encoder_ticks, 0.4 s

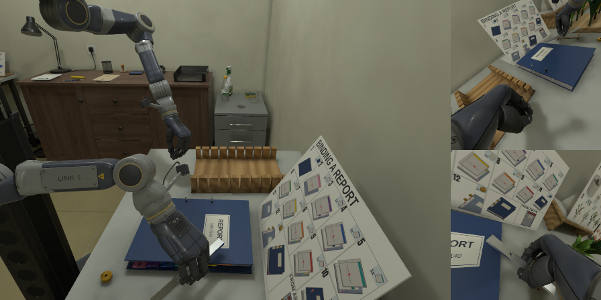R joints 84 9 -85 91 -15 -63 42, 466 -300 76, -1 0 -100, 82 -58 -1, 13, tips 16 32 124, 21 61 126, 4 60 125, -13 58 122, -27 58 109. L joints 58 76 -138 101 42 -13 51, 370 144 98, -21 -21 -96, -85 52 7, 0, tips 15 -42 124, 22 -51 126, 4 -49 125, -12 -51 122, -28 -53 109. Torso joints 680. Base. Camera 519 -672 561, 4 88 -48, 100 -4 1
3007,2149,1079,3089,1881,1329,2521,13,16,32,124,21,61,126,4,60,125,-13,58,122,-27,58,109,2713,2913,476,3198,2531,1903,2624,0,15,-42,124,22,-51,126,4,-49,125,-12,-51,122,-28,-53,109,680,0,0,2048

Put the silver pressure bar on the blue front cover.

3091,2260,885,3137,2100,1404,2310,0,16,46,120,21,52,123,4,57,124,-12,57,121,-27,59,109,2713,2912,475,3196,2530,1904,2624,0,15,-44,123,21,-49,125,4,-49,125,-12,-51,122,-28,-53,109,680,0,0,2048
